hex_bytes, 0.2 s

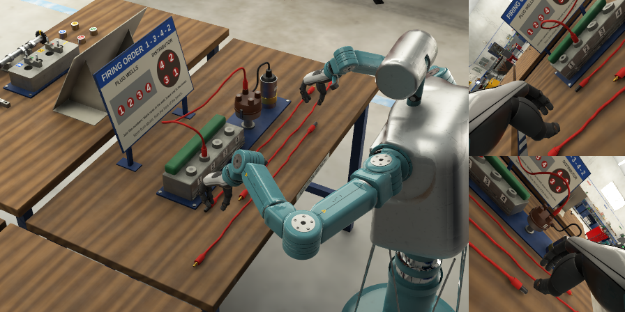R 257 1402 2042, 4 100 7, -85 0 52, 27, tips 15 25 125, 24 68 126, 7 68 125. L -67 1402 1517, -4 100 -8, 86 -1 -51, 28, tips 15 -26 124, 23 -68 126, 6 -68 126. Base. Camera 2339, -1 63 78, 100 1 0

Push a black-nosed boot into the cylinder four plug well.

80380789E800800800B618008008008008008008008008006B98138BE800800800B64800800800800800800800800800800800800
